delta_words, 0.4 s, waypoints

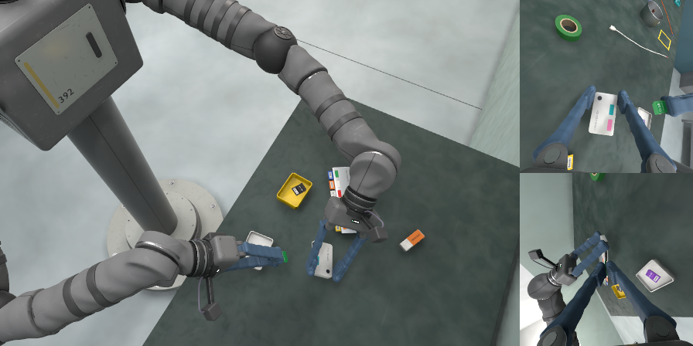R 16 775 225, 79 59 18, -57 81 -15, 1. L 122 830 213, -34 72 -60, -93 -34 13, 44. Camera 897, -2 88 48, 100 2 0

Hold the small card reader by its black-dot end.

R right 26 down 18 away 6 tipright 1 close 1 L left 2 up 3 near 10 tipaway 2 ccw 15 tipleft 11 close 11
